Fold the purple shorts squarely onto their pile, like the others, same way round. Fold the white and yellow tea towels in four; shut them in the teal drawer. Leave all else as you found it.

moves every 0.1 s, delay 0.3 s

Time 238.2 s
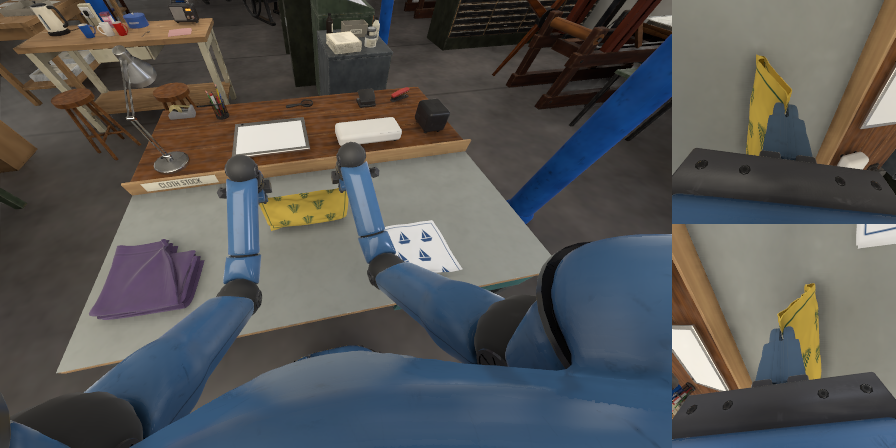C555 R508647394493592539518540410002e535632303 L438647379493592538482461590003e445631285 E489555

R504508481502500501500 L504509481502500500500
R504509481502500501500 L504509481502500500500
R504510481502500500500 L504509481502500501500
R504510482502500500500 L503510481502500501500
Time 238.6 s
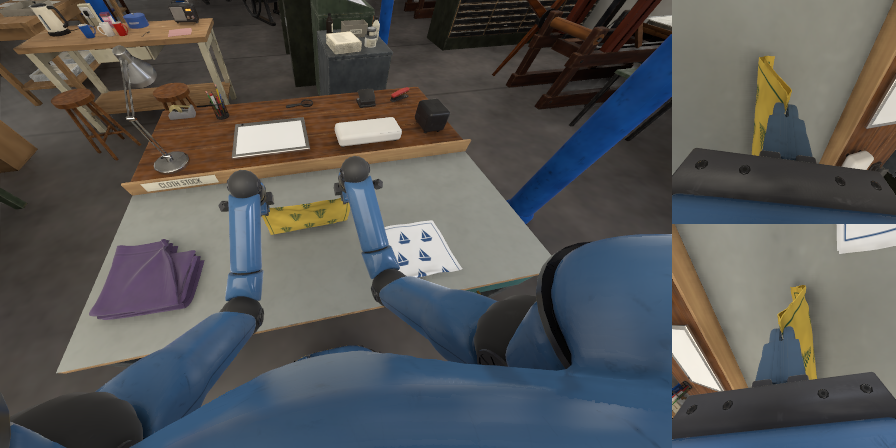C555 R510651385492591541518541411002e538638294 L440650371492591540482459590003e446637277 E489555

R503510482502500501500 L503511482502500500500
R503511482502500501500 L503511483502500500500
R503512483503500500500 L504511483503500501500
R503512483503500500500 L504512483503500501500
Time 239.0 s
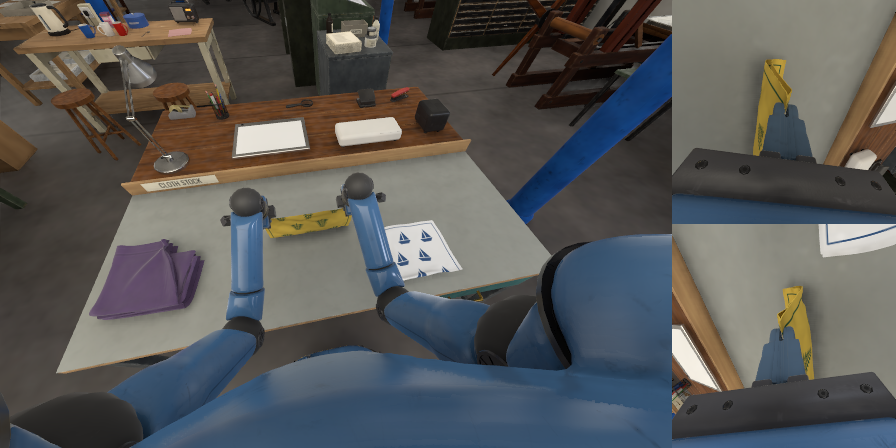C555 R512656376491590544518545412002e541643284 L442655361491590543483456588003e447642266 E489555

R504512483503500501500 L503513483503500500500
R504513484503500501500 L503513483503500500500
R503513484 L503513484503500501500
R503514484502500500500 L503514484502500501500
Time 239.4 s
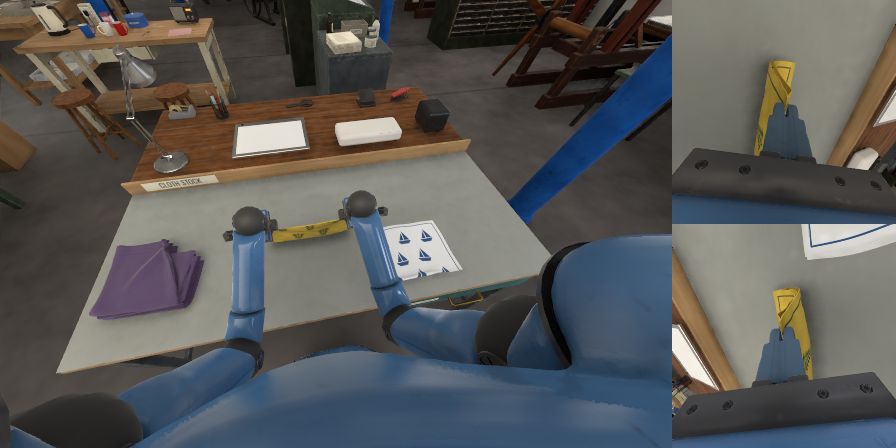C555 R514661368491588547518548414002e544646274 L444661354491588547483452586003e448646255 E489555

R503514485503500500500 L503514484502500500500
R503514484503500501500 L503514484503500500500
R503513484503500501500 L503514485503500501500
R504514485503500501500 L503514485503500501500
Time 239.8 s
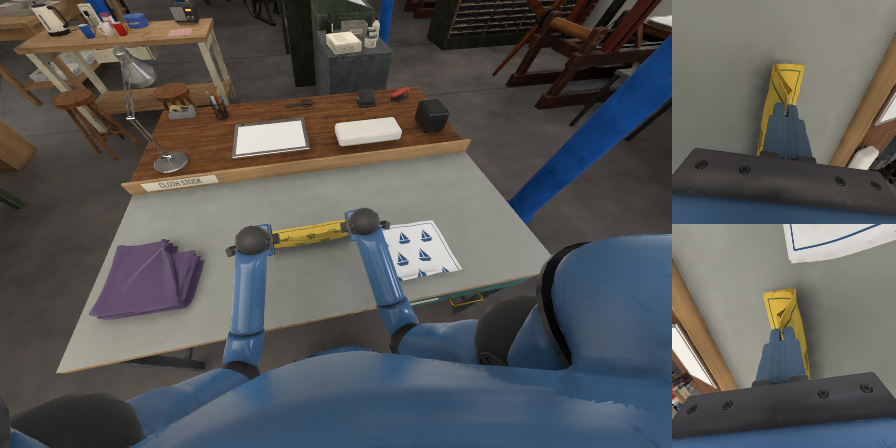C555 R515667361490586550517551416002e548649263 L445667346490586550483449584003e448649244 E489555

R504514485503500500500 L503514484503500501500
R503514485503500500500 L504514484
R503515485502500501500 L503514485502500500500
R503515485502500501500 L502515486503500500500
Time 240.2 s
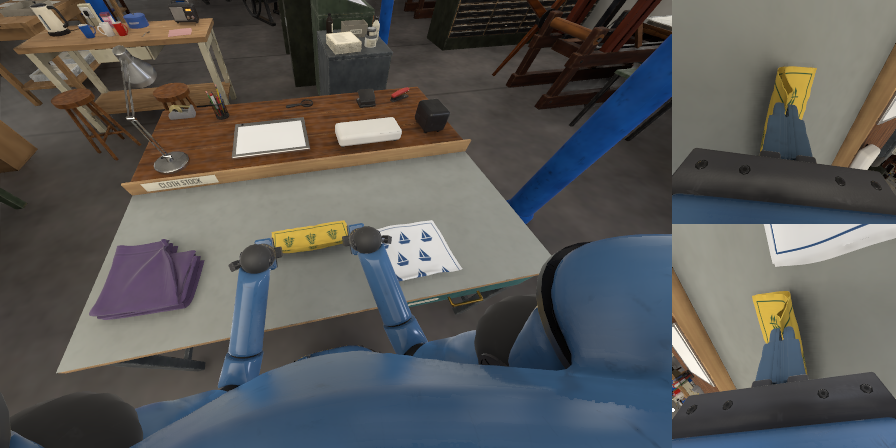C555 R517673354489583554517555418002e553650252 L446673340489583554484445582003e447650233 E489555

R503515485503500500500 L503515485503500501500
R503514485503500500500 L504514485503500501500
R503514485502500501500 L503514485503500500500
R503515485502500501500 L503515485502500500500
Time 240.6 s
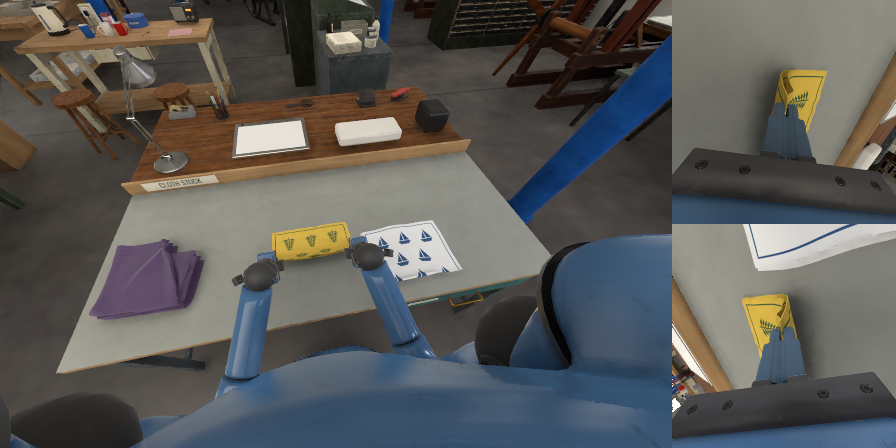C555 R518679348488582557516558420002e557649242 L448679334489582556484442580003e446649222 E489555

R503515485503500500500 L503515484502500500500
R503515485503500500500 L503515485502500501500
R503515485502500501500 L503515485502500501500
R503514485502500501500 L503514485502500500500
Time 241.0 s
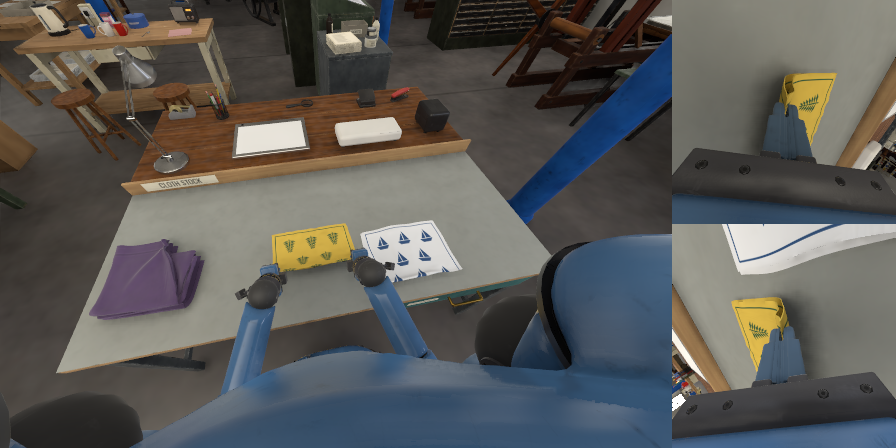C555 R519687341488579560516561423002e562647234 L449686326488579560485439577003e444648212 E489555

R503514484502500501500 L503514484502500500500
R504514484502500500500 L503513484503500500500
R504513484502500500500 L503513484
R503510486 L503511486501500501500
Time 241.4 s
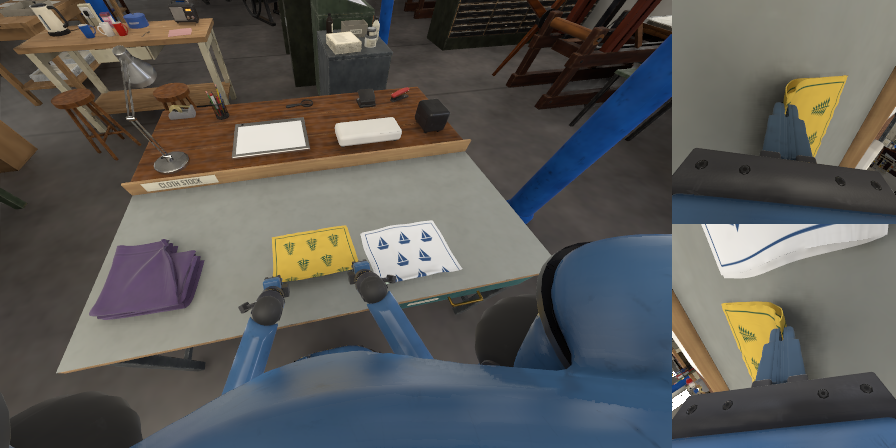C555 R521693334487576563515564425002e566645227 L450693319487577562485436576003e441646205 E489555

R502508489501500500500 L502508489501500501500
R501505493 L501505493
R501503496 L501502496
hold
